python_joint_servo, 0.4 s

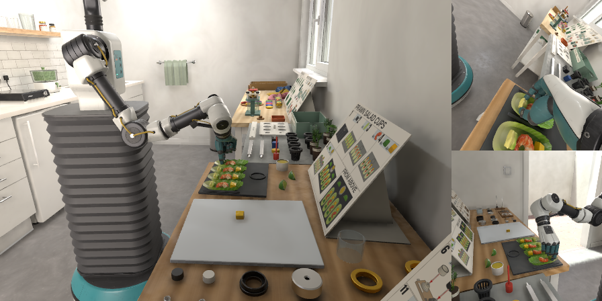R joints 28 7 88 44 -103 -68, 498 -169 29, 0 0 -100, 17 99 0, 9, tips 15 30 124, 15 63 125, 7 45 63, -10 42 56, -22 42 51. Torso joints 347. Base. Camera 510 -1250 434, 0 95 -32, 100 -1 -2
arm.servo_j([0.485, 0.115, 1.542, 0.769, -1.802, -1.187])
arm.gripper.move(0.009)
arm.move_thumb(0.015, 0.030, 0.124)
arm.move_index(0.015, 0.063, 0.125)
arm.move_middle(0.007, 0.045, 0.063)
arm.move_ring(-0.010, 0.042, 0.056)
arm.move_little(-0.022, 0.042, 0.051)
torso.move(0.347)
base.move(0.000, 0.000, 0.000)

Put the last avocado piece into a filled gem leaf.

arm.servo_j([0.485, 0.116, 1.540, 0.769, -1.801, -1.188])
arm.gripper.move(0.015)
arm.move_thumb(0.015, 0.026, 0.124)
arm.move_index(0.015, 0.067, 0.125)
arm.move_ring(-0.011, 0.042, 0.057)
arm.move_little(-0.021, 0.042, 0.051)
